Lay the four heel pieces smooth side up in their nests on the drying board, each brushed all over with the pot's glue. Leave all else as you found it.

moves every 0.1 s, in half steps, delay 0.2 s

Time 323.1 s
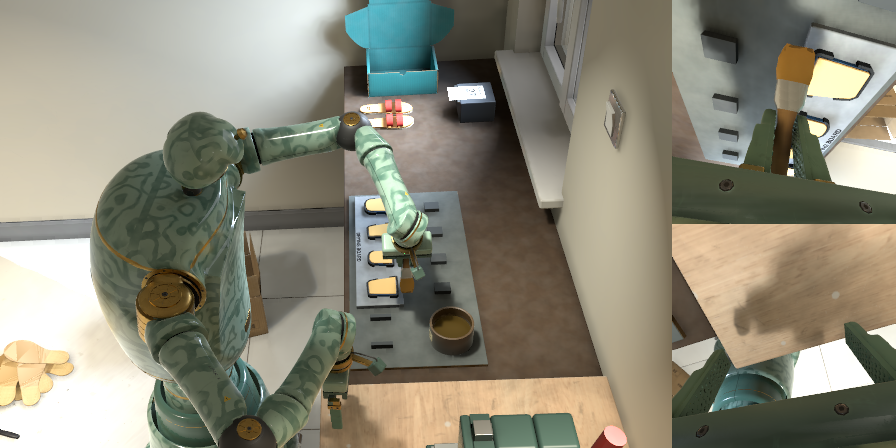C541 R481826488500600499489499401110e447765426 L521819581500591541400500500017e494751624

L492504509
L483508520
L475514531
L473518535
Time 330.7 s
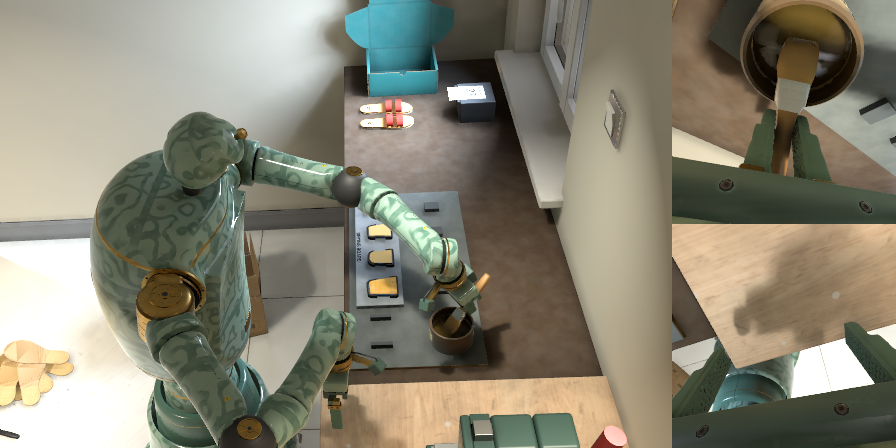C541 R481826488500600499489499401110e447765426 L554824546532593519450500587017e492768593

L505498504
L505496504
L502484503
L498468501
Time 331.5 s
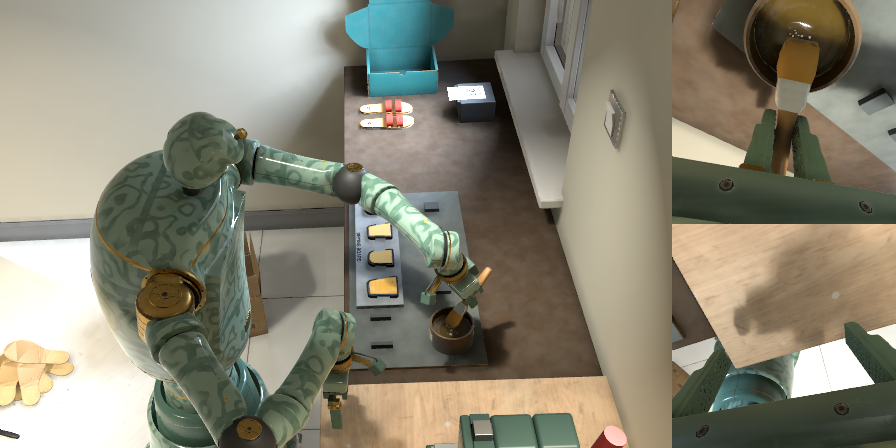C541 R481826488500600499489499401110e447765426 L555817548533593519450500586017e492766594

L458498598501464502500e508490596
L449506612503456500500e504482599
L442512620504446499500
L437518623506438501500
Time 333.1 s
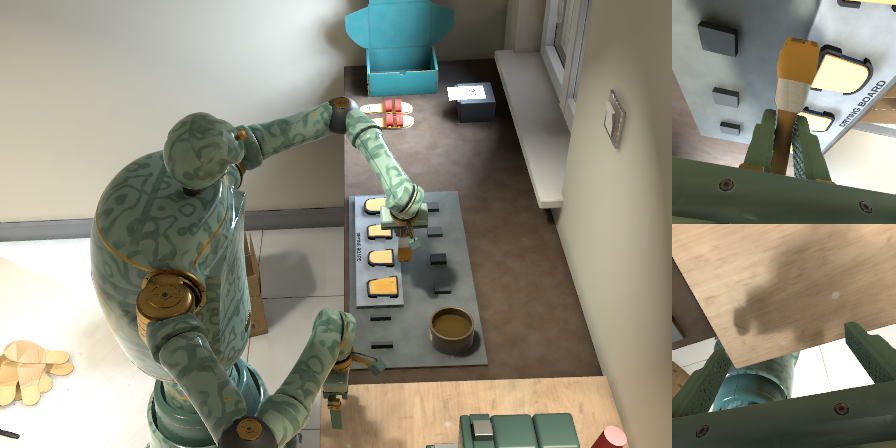C541 R481826488500600499489499401110e447765426 L522820609500589546400500500017e487754645

L497500500
hold
hold
hold
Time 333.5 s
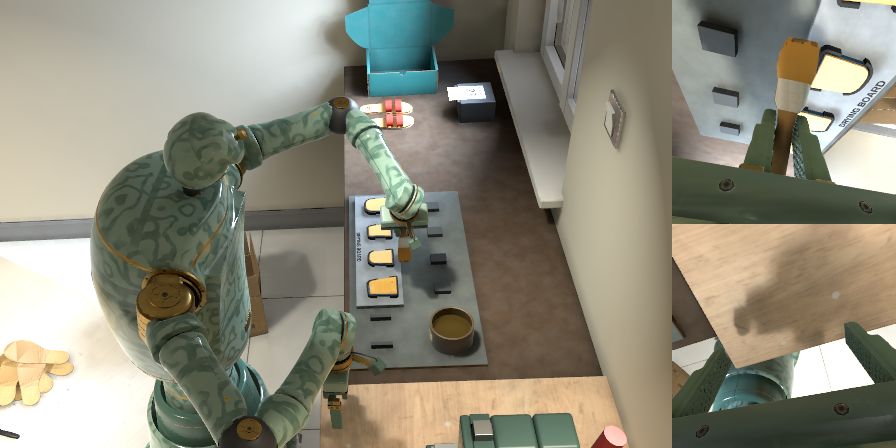C541 R481826488500600499489499401110e447765426 L521820609500589546400500500017e487754645

hold
hold
hold
L491502512
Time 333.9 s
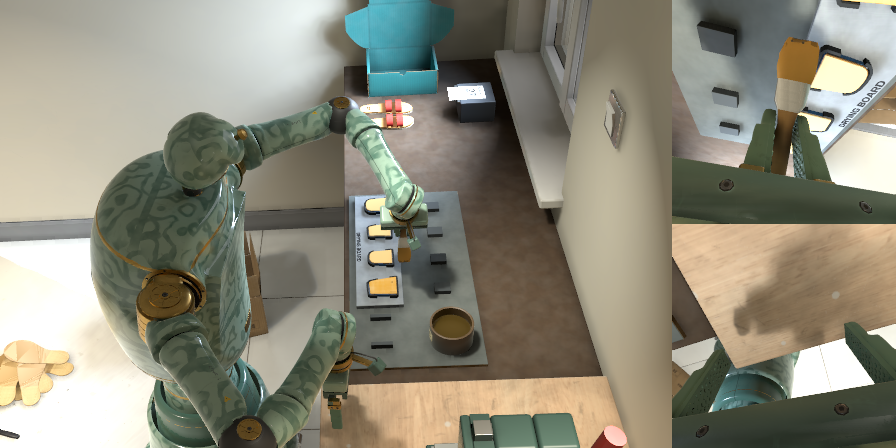C541 R481826488500600499489499401110e447765426 L521820609500589546400500500017e487754645

L481506521
L473510530
L469514535
L476518528
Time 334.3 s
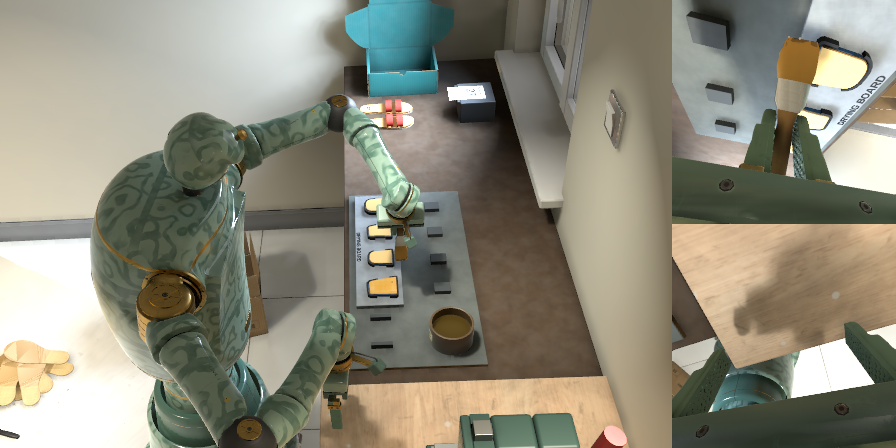C541 R481826488500600499489499401110e447765426 L519821612501589546400500501017e486754648

L481518514
L465510506
L442504503
L430500502
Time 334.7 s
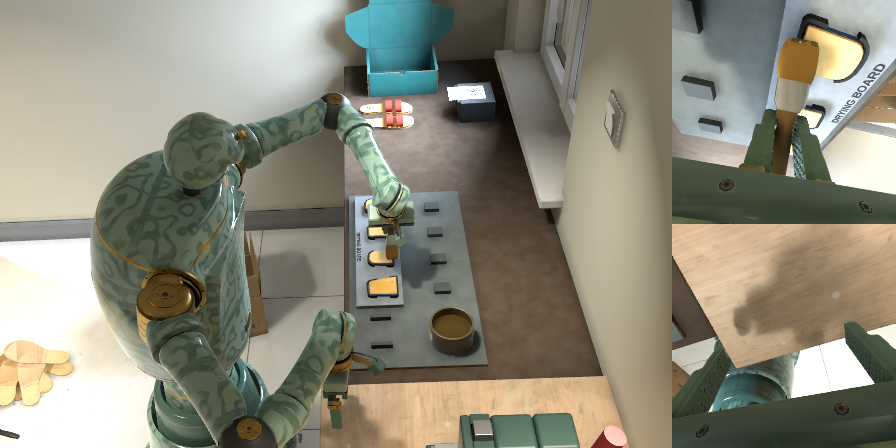C541 R481826488500600499489499401110e447765426 L512825617501589546400500501017e482756655

L438500501
L488500501
L542500499
L566500499
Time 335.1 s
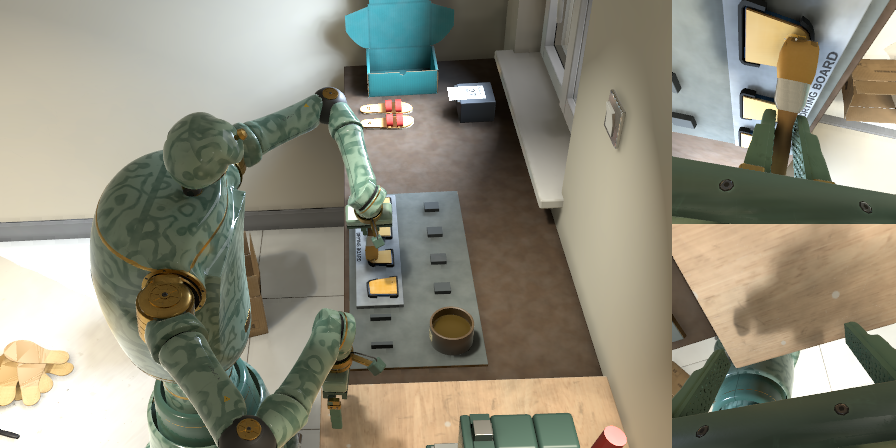C541 R481826488500600499489499401110e447765426 L501825617501589546400501501017e479754658

L562500499
L511500502e500510497
L457500502
L431500501
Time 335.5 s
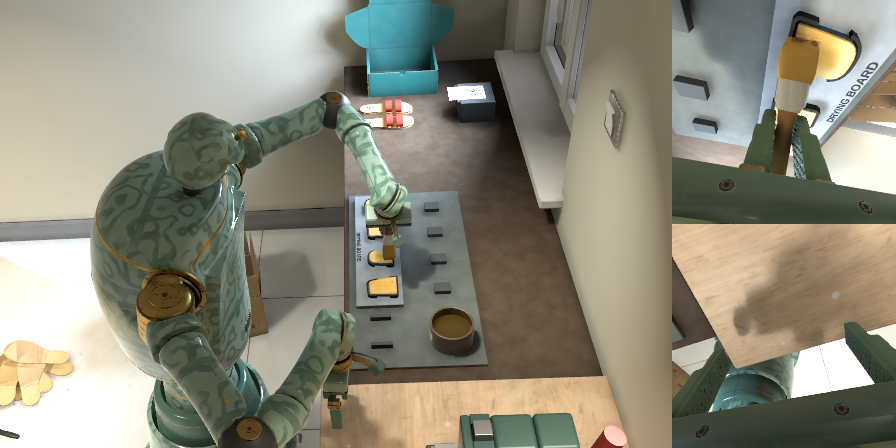C541 R481826488500600499489499401110e447765426 L512825617500589546400500500017e482756655

L432500503
L461496514
L488494524
L499498528
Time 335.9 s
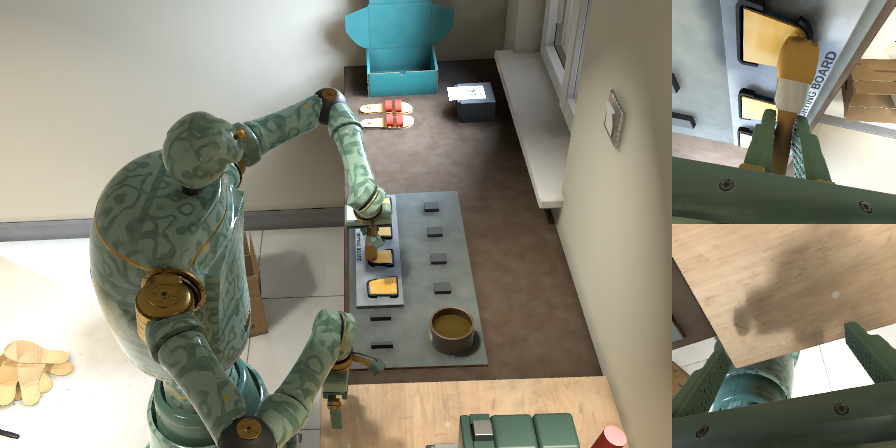C541 R481826488500600499489499401110e447765426 L500825619501589546400501501017e478755660

L502504526
L526504515
L555500504
L569500499
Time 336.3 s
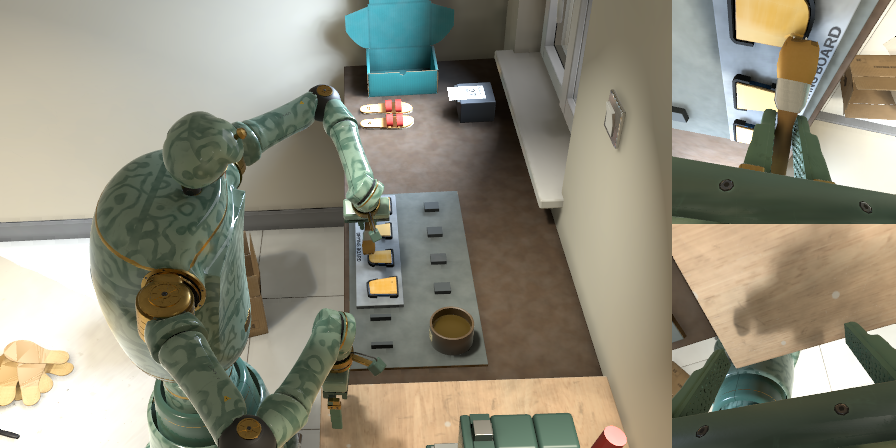C541 R481826488500600499489499401110e447765426 L502825624500589546400500500017e476756663

L560500500
L510500500
L456500500
L430500502
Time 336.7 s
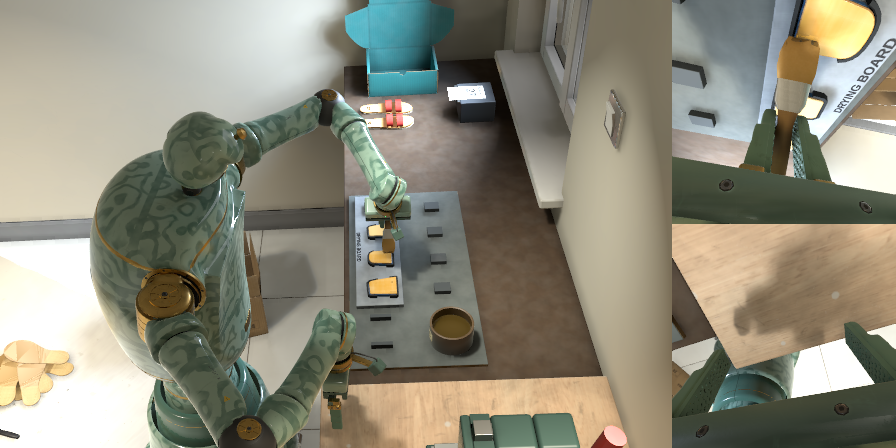C541 R481826488500600499489499401110e447765426 L513825624500589546400500500017e478757659

L437500502
L487500499
L542500499
L566500499
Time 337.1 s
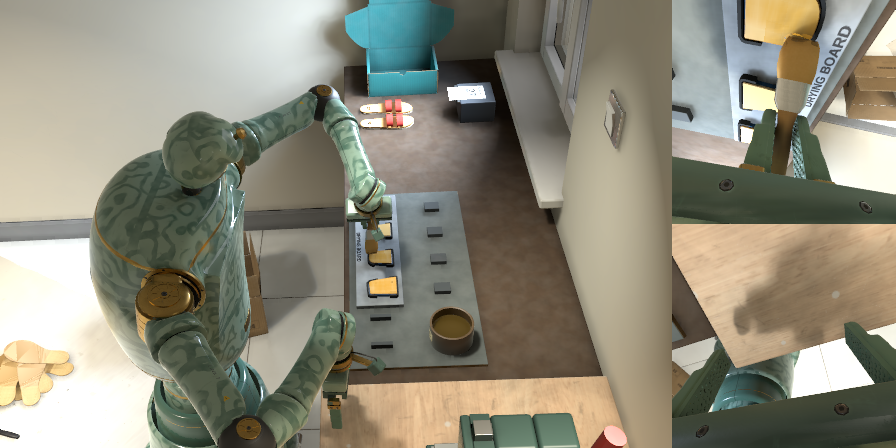C541 R481826488500600499489499401110e447765426 L501825624501589546400501501017e475755663

L564498500
L543486501
L517476500
L503480500
